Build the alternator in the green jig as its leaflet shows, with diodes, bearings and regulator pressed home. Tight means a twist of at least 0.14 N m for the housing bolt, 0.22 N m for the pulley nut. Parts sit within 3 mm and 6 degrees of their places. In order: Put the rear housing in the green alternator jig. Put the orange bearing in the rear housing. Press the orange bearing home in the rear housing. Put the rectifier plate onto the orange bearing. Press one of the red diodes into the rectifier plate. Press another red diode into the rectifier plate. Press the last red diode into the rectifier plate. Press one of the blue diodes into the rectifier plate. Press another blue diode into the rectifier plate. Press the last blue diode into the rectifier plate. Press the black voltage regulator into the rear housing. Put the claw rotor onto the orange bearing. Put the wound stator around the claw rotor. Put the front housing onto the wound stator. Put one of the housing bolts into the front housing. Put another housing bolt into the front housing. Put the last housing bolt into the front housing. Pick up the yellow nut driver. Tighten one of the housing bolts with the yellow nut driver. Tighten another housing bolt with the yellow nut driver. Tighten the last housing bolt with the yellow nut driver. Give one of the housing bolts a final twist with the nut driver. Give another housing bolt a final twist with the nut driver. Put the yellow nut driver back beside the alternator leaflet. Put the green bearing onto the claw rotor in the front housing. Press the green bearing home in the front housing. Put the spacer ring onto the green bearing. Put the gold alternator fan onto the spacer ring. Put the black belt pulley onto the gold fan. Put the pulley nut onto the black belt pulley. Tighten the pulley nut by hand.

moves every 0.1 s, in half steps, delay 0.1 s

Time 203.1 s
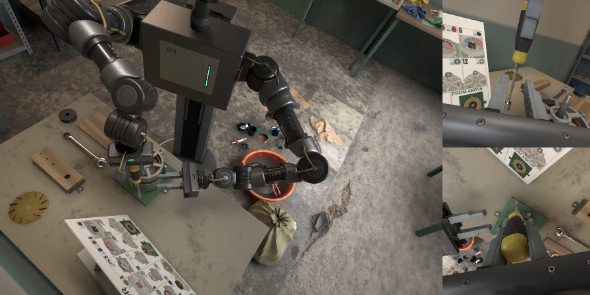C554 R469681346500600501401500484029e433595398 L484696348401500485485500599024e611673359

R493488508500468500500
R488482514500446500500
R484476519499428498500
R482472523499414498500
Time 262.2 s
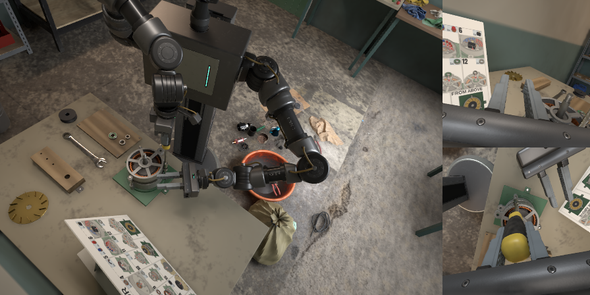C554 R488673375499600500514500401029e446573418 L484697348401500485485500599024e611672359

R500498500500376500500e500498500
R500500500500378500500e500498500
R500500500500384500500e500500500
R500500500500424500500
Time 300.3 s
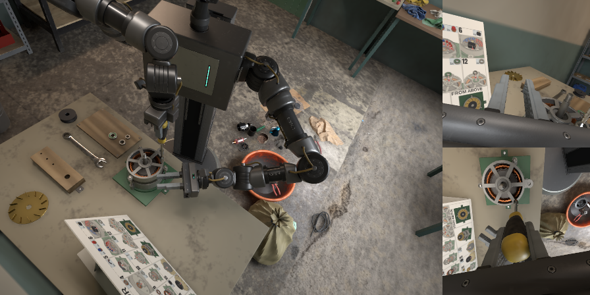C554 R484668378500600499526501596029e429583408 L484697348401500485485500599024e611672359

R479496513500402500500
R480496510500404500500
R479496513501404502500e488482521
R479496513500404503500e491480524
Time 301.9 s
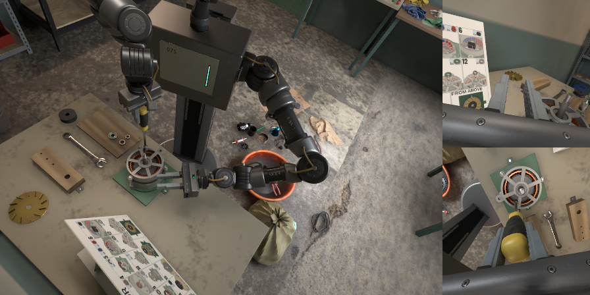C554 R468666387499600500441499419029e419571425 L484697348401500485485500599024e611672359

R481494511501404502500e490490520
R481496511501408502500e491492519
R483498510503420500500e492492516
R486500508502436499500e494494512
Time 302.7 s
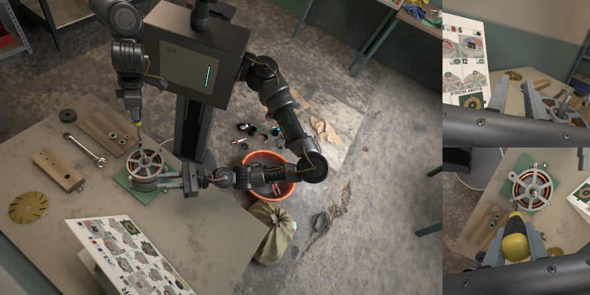C554 R463667390499600500522500403029e416570429 L484697348401500485485500599024e611672359

R500504500
hold
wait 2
R500502503
R499504506
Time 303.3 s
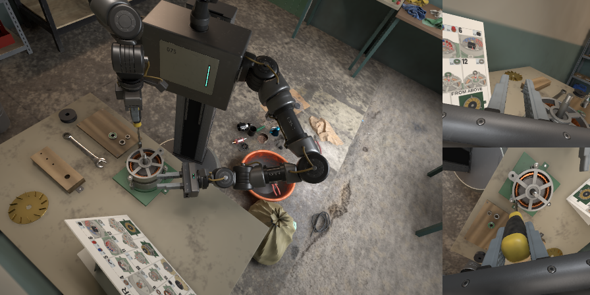C554 R463667390499600500522500403029e416570428 L484697348401500485485500599024e611672359

R498508511
R497512517
R496514518500502500500
R495510514
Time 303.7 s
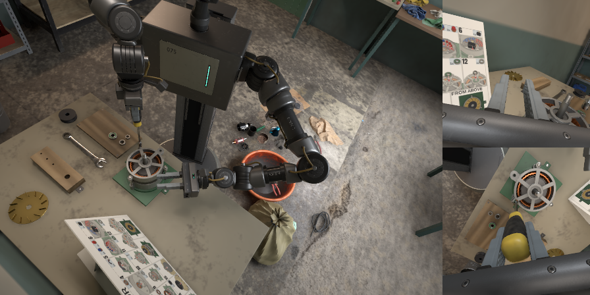C554 R462670393499600500522500402029e415571428 L484697348401500485485500599024e611672359

R498508507
R500506503
R501506502
hold
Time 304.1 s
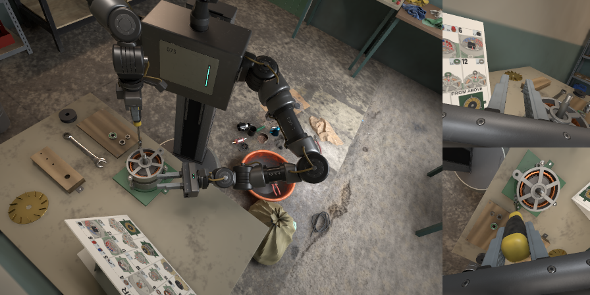C554 R462671394499600500522500402029e415571427 L484697348401500485485500599024e611672359

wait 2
R498500501
R497502500
R497504500
R500506500
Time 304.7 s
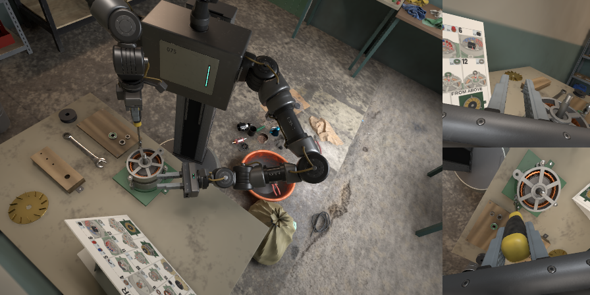C554 R462672394499600500522500402029e414571427 L484697348401500485485500599024e611672359

R501508502
R500508500
R500504500
hold
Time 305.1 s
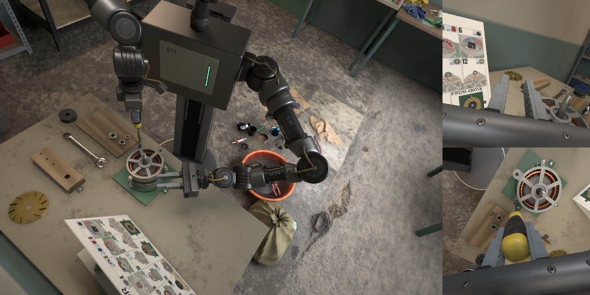C554 R461674394499600500522500402029e415572426 L484697348401500485485500599024e611672359

hold
R500500500500548500500e503500500
R498500501500594500500
R498500501500616500500
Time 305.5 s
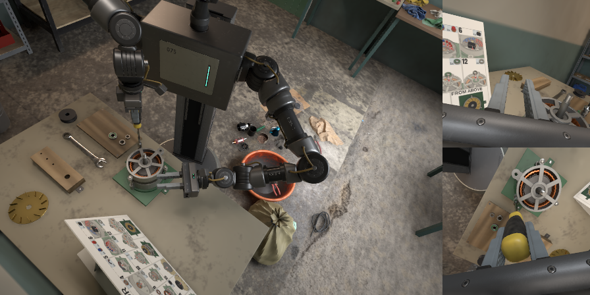C554 R461674394499600500500500400029e415572426 L484697348401500485485500599024e611672359

R498500501500618500500e496502498
R500500500500620500500
R500500500500618500500
R500500500500618500500e496502498
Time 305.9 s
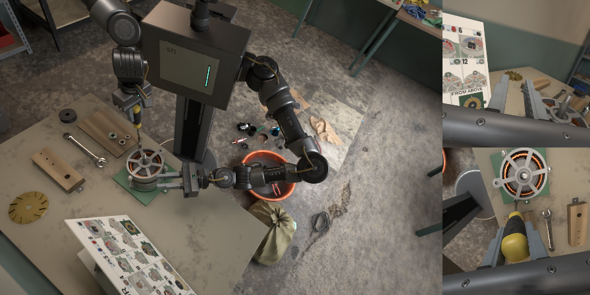C554 R461674394499600501425500434029e413573425 L484697348401500485485500599024e611672359

R500500500500618500500
R501500502498620501500
R501500502498620501500e497502500
R500500500500618500500
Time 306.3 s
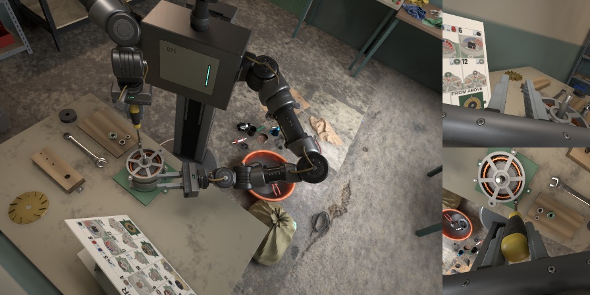C554 R462674394500600501403500523029e412574424 L484697348401500485485500599024e611672359

R499500498500620500500e499502498
R500500500500620500500
R500500500500620503500e500500500
R500500500500618503500
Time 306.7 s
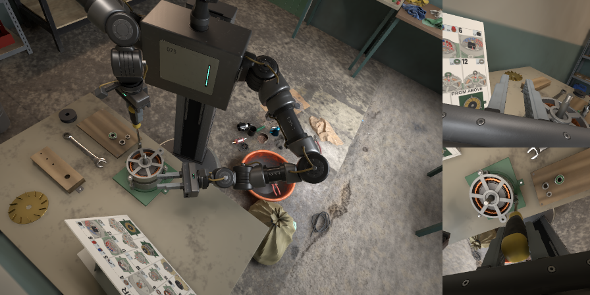C554 R462674394501600501445500583029e411575424 L484697348401500485485500599024e611672359

R498500501501620502500e502500499
R497502500500622500500
R497502500500620500500e503500498
R498500501501620502500
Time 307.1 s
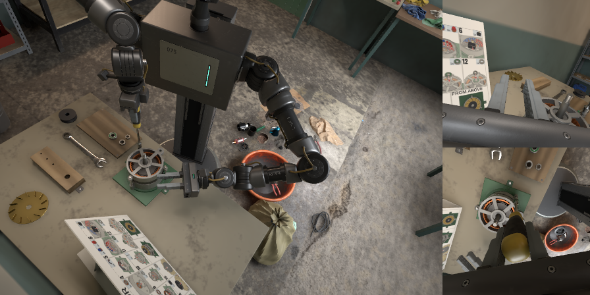C554 R462674394502600499537500593029e410575424 L484697348401500485485500599024e611672359

R500500500501612502500
R500500500501572502500
R498500501501528502500
hold
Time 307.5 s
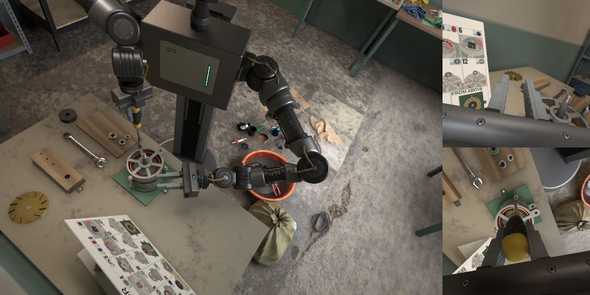C554 R462674394501600499579500562029e410576423 L484697348401500485485500599024e611672359

hold
hold
R498496501
R498492501
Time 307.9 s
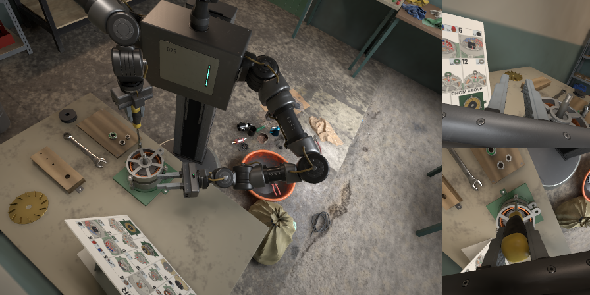C554 R462674394501600499579500561029e410576423 L484697348401500485485500599024e611672359

R500488503
R503488500500492500500e508490511
R502492499500452500500e505492511
R500496500500406500500e502496506
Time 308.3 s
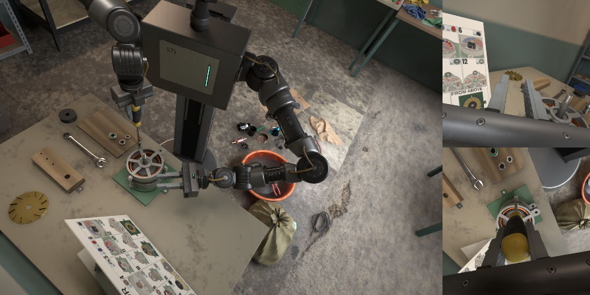C554 R462672394500600500570500571029e411574425 L484697348401500485485500599024e611672359

R498498501500382500500
R498498501500378500500e502496503
R500500500500376500500
R500500500500376500500e505496504
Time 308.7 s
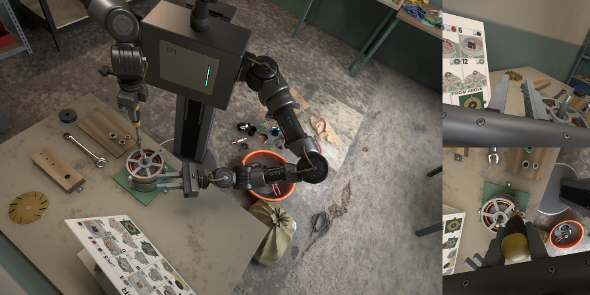C554 R461672394501600500492500600029e411574425 L484697348401500485485500599024e611672359

R500500500500376500500
R500498500500378500500e505494504
R498498501500376500500
R498500501500376500500e506494505
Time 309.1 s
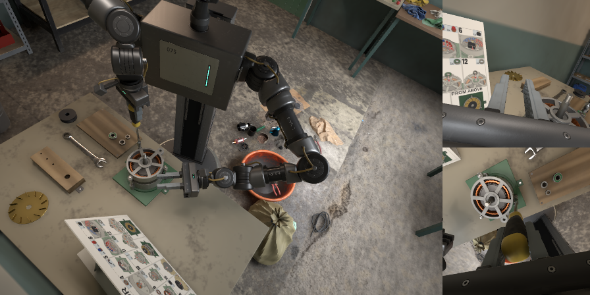C554 R461672394500600501418500557029e412573426 L484696348401500485485500599024e611672359

R501500502500376500500
R500498500500376500500
R500498500500378500500e506494505
R500500500500378500500
